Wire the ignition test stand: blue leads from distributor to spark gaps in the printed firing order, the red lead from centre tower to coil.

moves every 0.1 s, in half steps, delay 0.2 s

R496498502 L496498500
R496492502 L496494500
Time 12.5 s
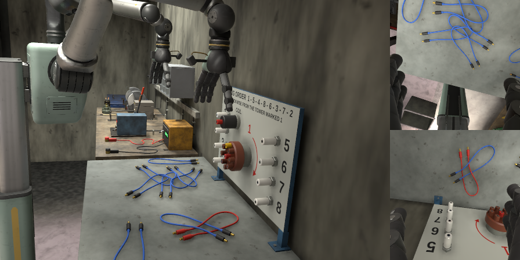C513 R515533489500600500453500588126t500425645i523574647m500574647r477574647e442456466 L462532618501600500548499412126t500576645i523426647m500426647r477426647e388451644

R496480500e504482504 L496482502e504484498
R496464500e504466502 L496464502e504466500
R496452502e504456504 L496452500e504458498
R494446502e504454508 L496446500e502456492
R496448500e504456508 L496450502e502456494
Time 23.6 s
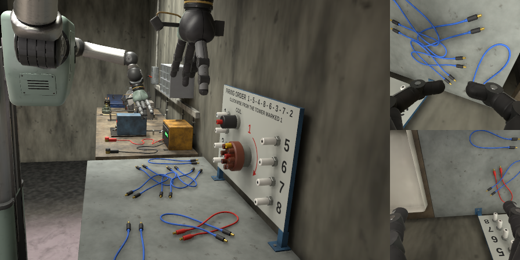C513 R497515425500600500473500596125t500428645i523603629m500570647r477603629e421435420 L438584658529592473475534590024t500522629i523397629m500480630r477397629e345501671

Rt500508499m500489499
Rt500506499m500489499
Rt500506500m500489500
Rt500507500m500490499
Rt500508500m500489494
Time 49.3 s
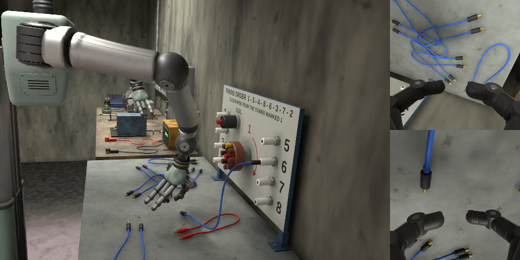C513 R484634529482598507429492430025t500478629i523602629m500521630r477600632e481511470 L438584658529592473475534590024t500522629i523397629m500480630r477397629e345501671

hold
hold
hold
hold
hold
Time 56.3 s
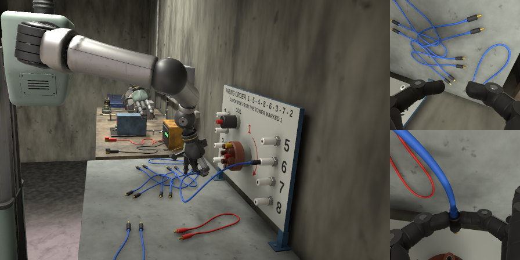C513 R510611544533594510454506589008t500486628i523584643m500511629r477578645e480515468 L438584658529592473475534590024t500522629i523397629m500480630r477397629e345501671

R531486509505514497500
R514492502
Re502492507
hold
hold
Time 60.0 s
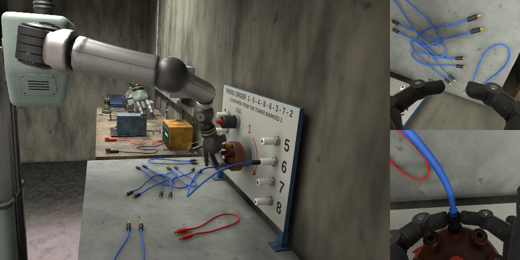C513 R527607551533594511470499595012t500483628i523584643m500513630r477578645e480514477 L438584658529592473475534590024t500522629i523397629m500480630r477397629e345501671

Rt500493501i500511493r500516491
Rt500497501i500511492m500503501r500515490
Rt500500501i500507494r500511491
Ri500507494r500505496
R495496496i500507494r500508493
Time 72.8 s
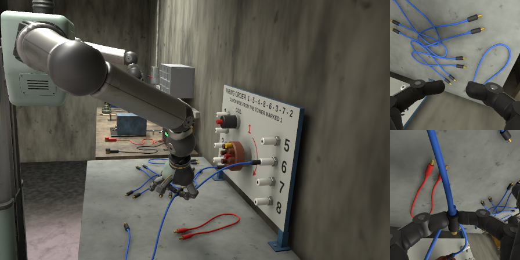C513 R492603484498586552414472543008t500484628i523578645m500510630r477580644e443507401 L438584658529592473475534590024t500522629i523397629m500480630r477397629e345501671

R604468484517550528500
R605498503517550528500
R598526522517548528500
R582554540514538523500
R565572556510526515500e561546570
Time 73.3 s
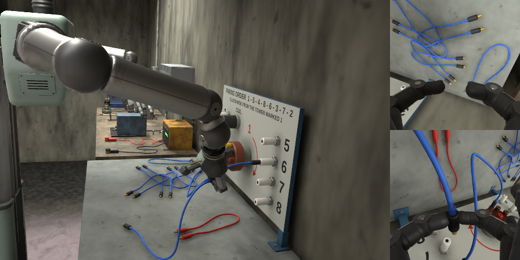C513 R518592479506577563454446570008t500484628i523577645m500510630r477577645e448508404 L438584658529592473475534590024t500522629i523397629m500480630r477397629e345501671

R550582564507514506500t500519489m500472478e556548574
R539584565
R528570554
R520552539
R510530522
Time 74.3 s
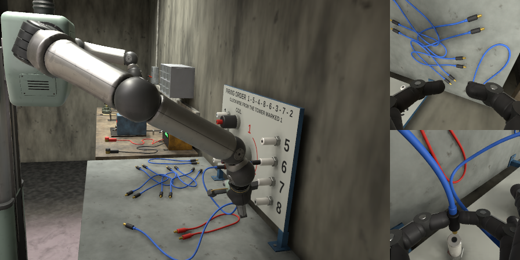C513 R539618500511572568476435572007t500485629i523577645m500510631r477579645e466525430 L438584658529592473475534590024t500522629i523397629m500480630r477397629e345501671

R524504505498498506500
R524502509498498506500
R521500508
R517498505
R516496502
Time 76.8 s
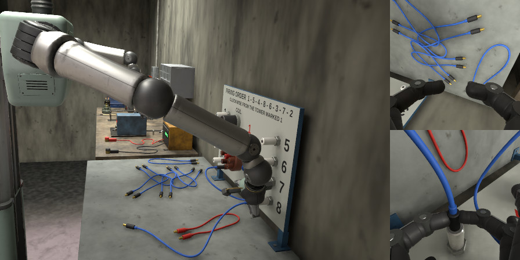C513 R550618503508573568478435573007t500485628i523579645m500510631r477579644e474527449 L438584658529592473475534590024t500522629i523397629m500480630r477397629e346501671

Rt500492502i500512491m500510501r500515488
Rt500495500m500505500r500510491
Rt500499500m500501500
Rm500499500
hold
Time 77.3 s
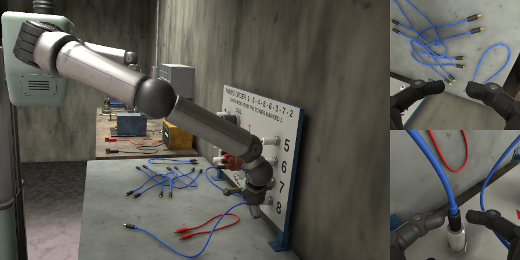C513 R550619503508573567478435573025t500478629i523602630m500521631r477604628e474527448 L438584658529592473475534590024t500522629i523397629m500480630r477397629e345501671

Rr500501500
Rr500499501
Rr500498502
Rr500497503
hold
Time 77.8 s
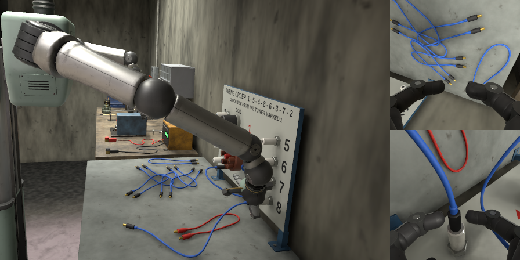C513 R550618503507574567478435573024t500478629i523602630m500520631r477607625e474527448 L438584658529592473475534590024t500522629i523397629m500480630r477397629e345501671

R494498498r500501499
hold
R496498499
hold
hold
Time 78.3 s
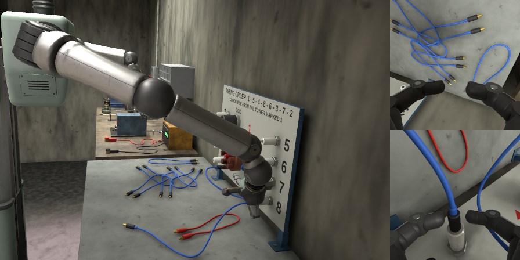C513 R550618503508573567478435573024t500478629i523602630m500520631r477603629e473527448 L438584658529592473475534590024t500522629i523397629m500480630r477397629e345501671

R487478480
R469458462498500499500
R441446452494488492500
R413442454490474485500r500502497e455456396
R397442460488462478500r500503496
R386446469486452475500r500505494
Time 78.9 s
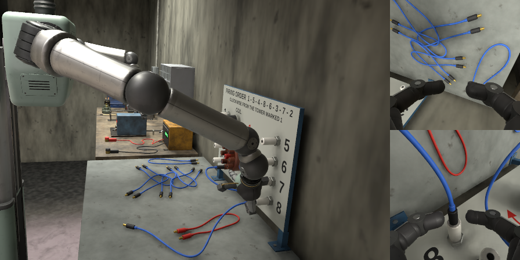C513 R543612497507575566474438574024t500478629i523602630m500520631r477601630e469520433 L438584658529592473475535590024t500522629i523397629m500480630r477397629e345502671

R385460481484446475500r500505494
R389474489484444477500r500504495
R391486496486442477500r500503497
R396494499487440480500r500502498
R395502503488438482500
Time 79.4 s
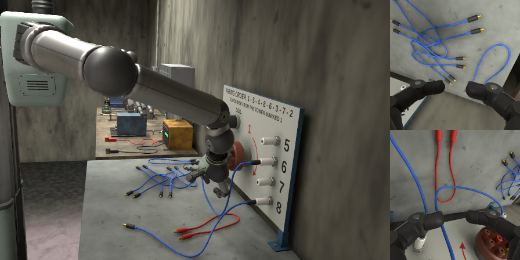C513 R513600489498583555431459560024t500478629i523602630m500520631r477601631e455509411 L438584658529592473475534590024t500522629i523397629m500480630r477397629e345501671

R396508508490438483500
R399512511492440485500e500494500
R398514514494438486500e509494507
R399516517495438488500e513498512
R400518515496438491500
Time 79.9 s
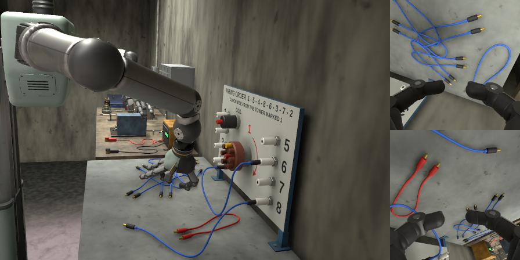C513 R485601490486590541403479514024t500478629i523602630m500520631r477599632e451506407 L438584658529592473475534590024t500522629i523397629m500480630r477397629e345502671

R398520514498438493500r500503498
R402520516500438494500
R415528513501438496500r500503497
R433536516502438499500
R453548518504436501500e552524567
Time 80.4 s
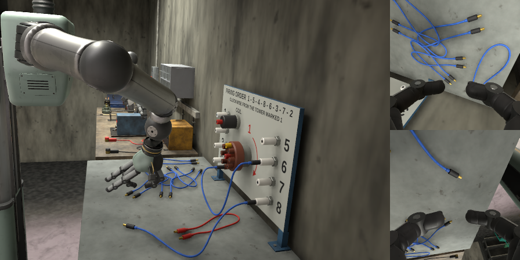C513 R457606494474593526411488456024t500478629i523602630m500520631r477601631e455508411 L438584658529592473475534590024t500522629i523397629m500480630r477397629e345501671

R476562518506436502500e553528578
R505578520508440502500e550536587
R526586520507448504500
R535574516505466504500
R531556509504482501500
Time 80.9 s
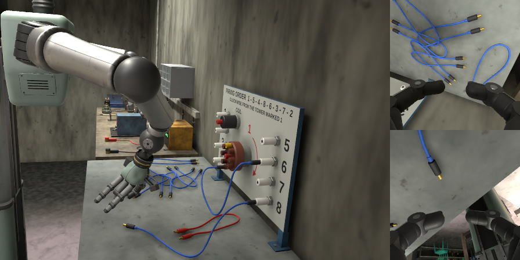C513 R448622499462592511451490413024t500478629i523602630m500520631r477603629e468515429 L438584658529592473475534590024t500522629i523397629m500480630r477397629e345501671

R516528502
R505508497
R499498498501500498500
R499498498
R500502500
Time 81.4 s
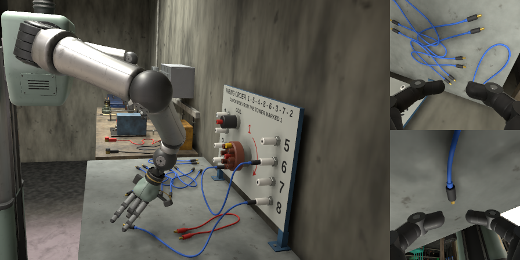C513 R454635502459591506468492406024t500478629i523602630m500520631r477603629e472522440 L438584658529592473475534590024t500522629i523397629m500480630r477397629e345501671

R500516500
R496532501
R494538500501498498500
R496538501
R496532501
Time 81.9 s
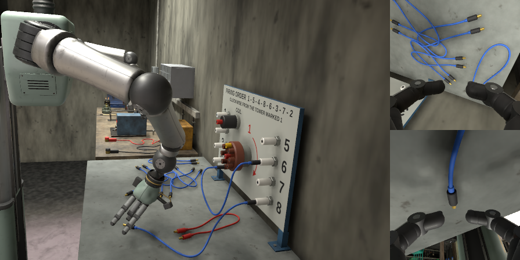C513 R454638502459591506468492406024t500478629i523602630m500520631r477603629e472524442 L438584658529592473475534590024t500522629i523397629m500480630r477397629e345501671

R498524499
R499522498
R499520498
hold
R499506496t500499501
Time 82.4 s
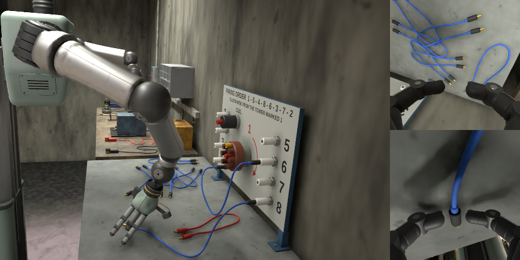C513 R453647503459591506469492405024t500478629i523602630m500520631r477603629e472529445 L438584658529592473475534590024t500522629i523397629m500480630r477397629e345501671

hold
Ri500501499
Rt500499502m500498500
Rt500503501m500495500
Rm500495500
Rm500495500
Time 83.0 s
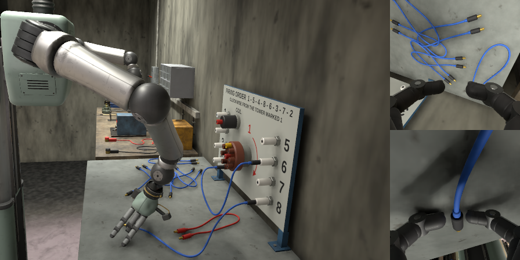C513 R453648503460591506469493405022t500480627i523603629m500520631r477603629e472530446 L438584658529592473475534590024t500522629i523397629m500480630r477397629e345501671

Rt500502501m500495500
Rt500502501m500495500
Rt500503501m500495500
Rt500499501m500499499
Rt500505498i500498501m500489493r500497503
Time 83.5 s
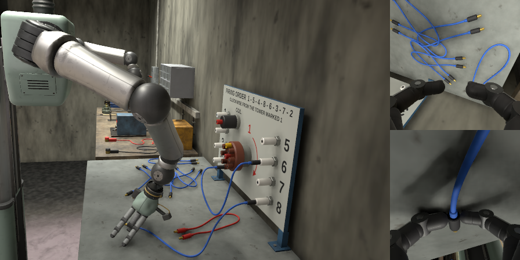C513 R453648503460591506469493405012t500483628i523603629m500513631r477603629e472530446 L438584658529592473475534590024t500522629i523397629m500480630r477397629e345501671

Rt500512493i500496504m500479484r500494505
Rt500517490i500493506m500473479r500494505
Ri500491507m500475481r500494505
R497502495t500518490i500492507m500473480r500494505
Rr500493505
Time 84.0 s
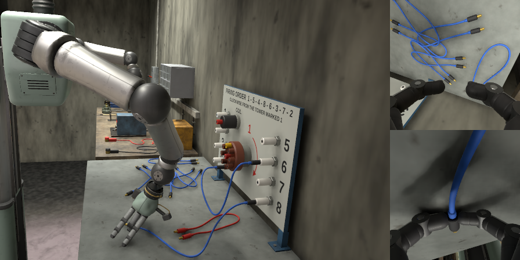C513 R453648503460591506469492405009t500484627i523601631m500510629r477599632e472530446 L438584658529592473475534590024t500522629i523397629m500480630r477397629e345501671

Rt500518489r500493505
R497498497
R497474497m500473478r500495503
R501444504500502500500
R512420518495516494500t500514491i500493505m500476483r500497502
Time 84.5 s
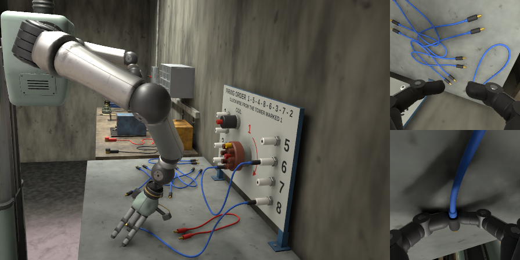C513 R453648503460591505469491405008t500484628i523599632m500510630r477590639e472530446 L438584658529592473475534590024t500522629i523397629m500480630r477397629e345501671

R522410531488532490500t500511493i500493504m500481487r500495503e511452491
R527412537484546489500t500509495i500493504m500485491r500496502e513454499
R527418537483554487500t500510494i500495503m500482488r500499500
R524426534484558485500t500512493i500494503m500479486r500500499
R522432531485560485500t500514491m500477483r500499500
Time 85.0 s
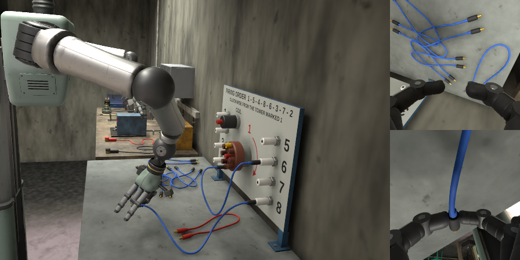C513 R458628509467594507448488415008t500485628i523587641m500510631r477583644e474519443 L438584658529592473475534590024t500522629i523397629m500480630r477397629e345501671

R521436529487560486500t500516490m500475481r500497501
R519442526489560487500t500517488i500497501m500473478r500496502
R520450524492560485500i500497501r500496502
R522456523494560486500i500497501
R527462522498562487500e508478521
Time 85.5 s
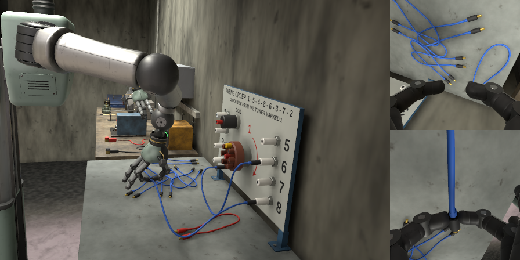C513 R465609518485599508409490459008t500485628i523581644m500510630r477580644e476511444 L438584658529592473475534590024t500522629i523397629m500480630r477397629e345501671

R533468522500562485500e511464528
R540476522502562486500e510468530
R547480524504562487500e508482529
R555486524506562487500
R562492524508560488500
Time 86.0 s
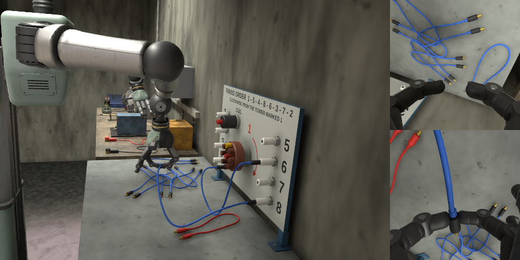C513 R473600525502600509400501510008t500485627i523578645m500510630r477578645e478504450 L438584658529592473475534590024t500522629i523397629m500480630r477397629e345501671

R570498524510560486500t500514491i500498501m500477483r500499500
R576502524515560485500t500511494i500495502m500481488r500496501
R578506525517560486500t500508495i500496502m500485491
R578510525518558487500t500510494i500499500m500482489r500499500
R579514523518556487500t500512492i500502499m500480486r500502499e502518528
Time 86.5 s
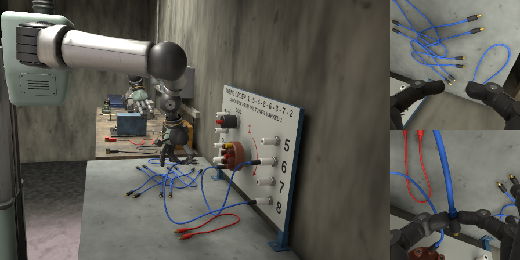C513 R493598533522597510428510569008t500485628i523576646m500510630r477576646e480505456 L438584658529592473475534590024t500522629i523397629m500480630r477397629e345501671

R575518522518552487500t500514491i500503499m500477484
R563518518515536490500t500516490m500475481r500502499e499530518
R549516512510518495500t500517488m500473478r500502500e498526516
R526510503505508497500e498518506
Rt500516490m500474481e499508504
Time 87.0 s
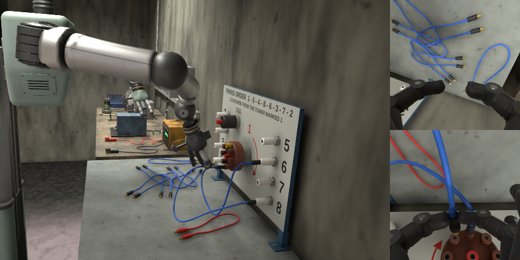C513 R515602540538592511469502595008t500485628i523577645m500510630r477576645e480511462 L438584658529592473475534590024t500522629i523397629m500480630r477397629e345501671

Rt500513492i500498501m500479485r500497501
Rt500509495i500495502m500484490r500496501
Rt500508496i500497501m500487493r500497501
R499498498499500502500i500500499r500501500
R506498500498500508500i500503499m500487492r500502499
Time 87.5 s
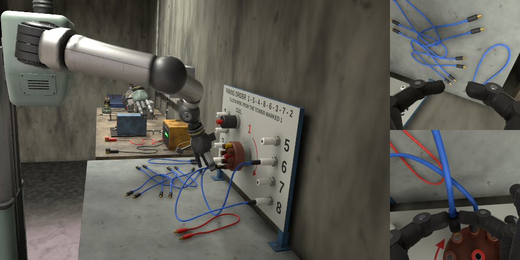C513 R518604541540591511473500596008t500485628i523575646m500510631r477575646e480513463 L438584658529592473475534590024t500522629i523397629m500480630r477397629e345501671

R513498504497500512500
R517498505496502513500
R520498504496502513500
R520496504497500510500
R518496503
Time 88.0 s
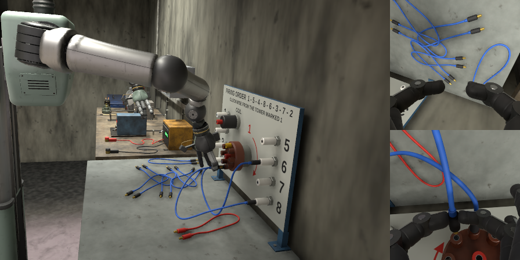C513 R521604542533594508473501596008t500484628i523577646m500510631r477576646e480513467 L438584658529592473475534590024t500522629i523397629m500480630r477397629e345501671

R516498502
R516498502t500508495i500501499r500501500
R508498500
Rt500510494m500484490r500501500
R504498499t500512493m500481488
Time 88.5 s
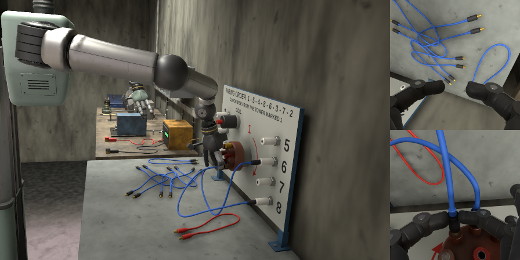C513 R526604543528596507473501596008t500484628i523577646m500510631r477576645e481512472 L438584658529592473475534590024t500522629i523397629m500480630r477397629e345501671

Rt500514491m500479485
Rt500515490m500476483
Rt500517489m500474480
R506496500t500518488m500473479
R512496503
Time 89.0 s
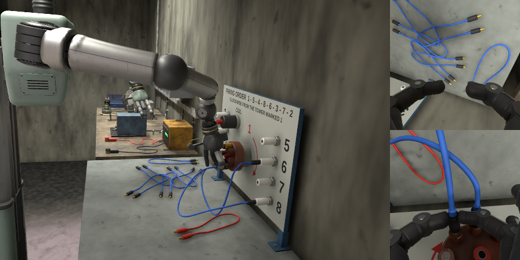C513 R526604543529596507473501596008t500485628i523578645m500510630r477578645e480512472 L438584658529592473475534590024t500522629i523397629m500480630r477397629e345501671

R513498504
R516496502
R520494504
R523496507502502499500
hold
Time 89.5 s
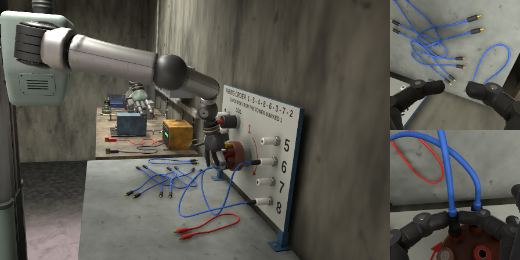C513 R527604543528596507473501596008t500485628i523578645m500510630r477578645e480512473 L438584658529592473475534590024t500522629i523397629m500480630r477397629e345501671

Rt500517489m500473478
hold
hold
R504498501500500500500t500511494m500482488
R496498499t500502499m500496498
R494498498t500499500m500499500
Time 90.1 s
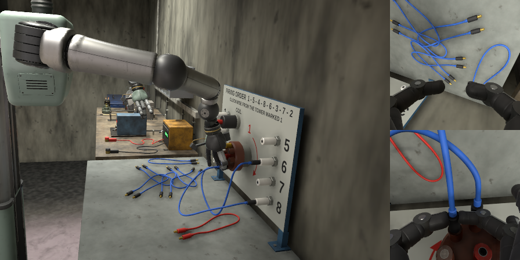C513 R528604544528596507473501596007t500485628i523578645m500510630r477578645e480512474 L438584658529592473475534590024t500522629i523397629m500480630r477397629e346501671

Rm500501500
Rt500499500
Rm500501500r500501500
Rt500496500m500503500
R499500498t500492501i500511494m500510499r500512494
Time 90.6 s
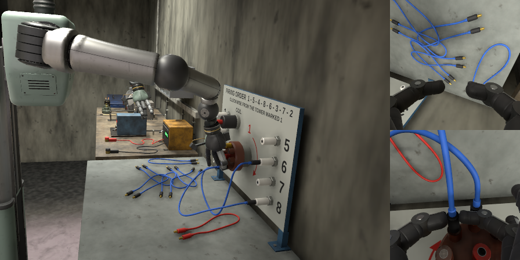C513 R528604544528596507472501596011t500483628i523578645m500512631r477577646e481512473 L438584658529592473475534590024t500522629i523397629m500480630r477397629e345501671

Rt500492501i500517491m500508499r500514492
Rt500496501m500505500r500522485
Rt500501500i500512492r500518486
Rt500503500i500509493r500511491
Ri500507494m500501501r500503497
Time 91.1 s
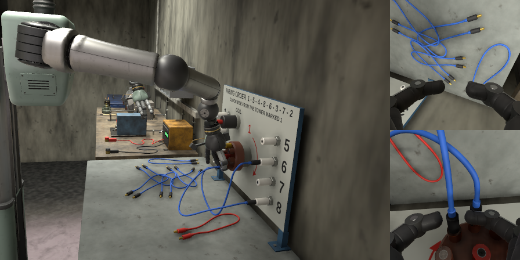C513 R528604544528596507473501596025t500476629i523591638m500519630r477589640e481512473 L438584658529592473475534590024t500522629i523397629m500480630r477397629e345501671

Rr500502498
Rm500501501
R499500496i500503497r500503497
Rm500502501
hold
hold
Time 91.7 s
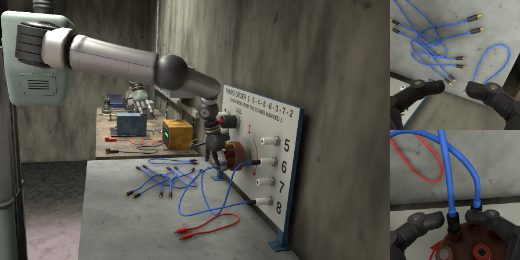C513 R528604544528596507473501596024t500478629i523600631m500519631r477601631e481512473 L438584658529592473475534590024t500522629i523397629m500480630r477397629e345501671

R485478494 L498508472502510499500
R468456489 L497518445507524498500
R449436481m500500499e504460472 L497526422509540496500
R433426472e502438465 L498534406512552495500e552492509
R428428454e499412452 L497536401512560495500e564492510
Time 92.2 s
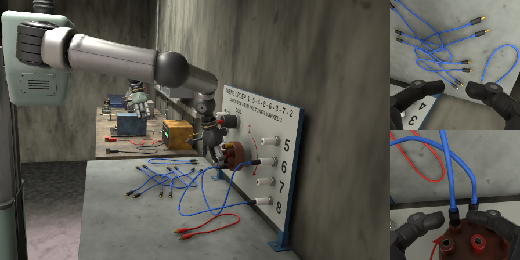C513 R524598542528596507473501596025t500478629i523600631m500521631r477600631e481510470 L438587651526592473487532594024t500522629i523397629m500480630r477397629e346501672

R428440433501500502500m500499500e490418433 L498536406510562495500
R440458412505500506500e480450405 L498534412508560494500
R456476394510500507500e465486375 L498532418506560493500
R471488383512500508500e452504363 L498528418504560493500e570508495
R480496380512498508500e438510368 L498528418504562493500
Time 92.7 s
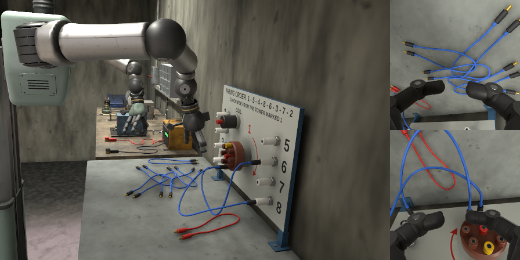C513 R506582526527596511472497596024t500478629i523600631m500520630r477600631e479492452 L438598626514594470542522588024t500522629i523397629m500480630r477397629e363498673

R486502383512498508500e425524370 L497530422502560492500
R488504384514498508500 L499530425500560492500
R488504382514500508500 L499530425498560491500
R488504382514500508500 L497532422496560491500
R488506382514500508500 L497536416495562490500
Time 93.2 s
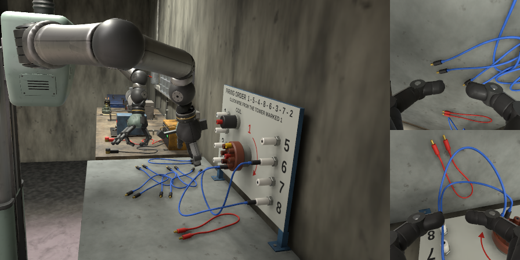C513 R502582497521595522472484595024t500478629i523600631m500520630r477600631e459496414 L438605606504595468582516555024t500522629i523397629m500480630r477397629e385500670

R489506385512500508500 L498542412495562490500
R488504388510498507500 L499548416493560490500e593528445
R490502397510498507500 L500554429493558490500
R490502418507500504500 L500560444490558491500
R492502441503500503500 L498564458490554491500
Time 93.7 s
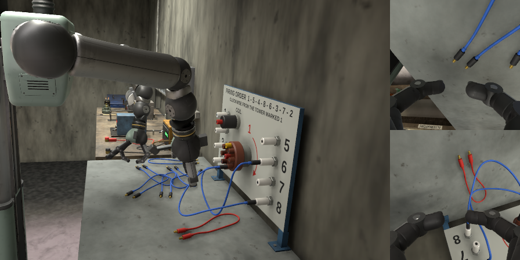C513 R499584465513593534473470592024t500478629i523600631m500520630r477600631e433500394 L438617583492593465600509499024t500522629i523397629m500480630r477397629e409507659

R494498471 L498560477492538491500
R498496493500500500500 L498550493493522494500
R497498503 L498528501
hold
hold
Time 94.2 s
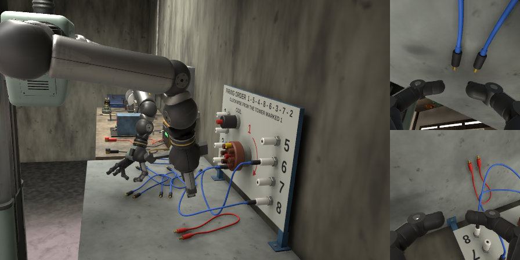C513 R498584451511592538474465590024t500478629i523600631m500520630r477600631e424501391 L438634573483591463590500457024t500522629i523397629m500480630r477397629e421517647

L498498499500500500500
L498498499
hold
hold
R496496505 L497500503
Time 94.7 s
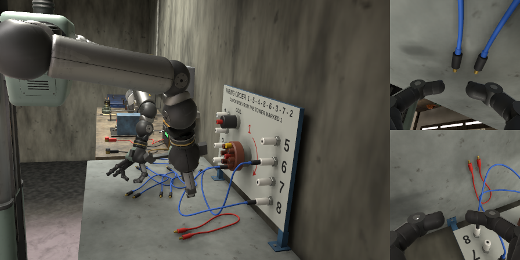C513 R497584451511592538474466590024t500478629i523600631m500520630r477600631e424501391 L438634573483591463590500457024t500522629i523397629m500480630r477397629e422518647

R496496507 L497500503
hold
hold
L498502501
L498516501500502500500
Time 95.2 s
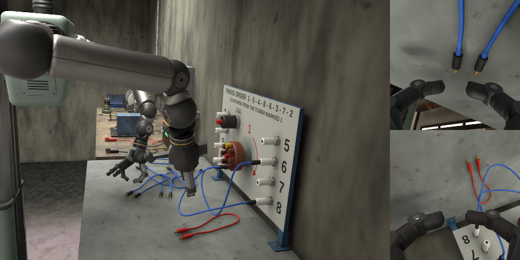C513 R497584452511592538474466590024t500478629i523600631m500520630r477600631e425501391 L438635573483591463590500457024t500522629i523397629m500480630r477397629e421518647

L499532502500504500500e499534489
L500540500500504500500e497540489
L498538501500504500500
L495530503
L491522504
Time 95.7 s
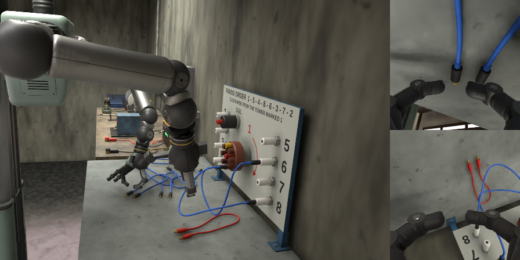C513 R497584452511592538474466590024t500478629i523600631m500520630r477600631e425501391 L438642573481591464589500455024t500522629i523397629m500480630r477397629e421523645

L486514506
L481510509
L480516511t500500501
L483520510
hold
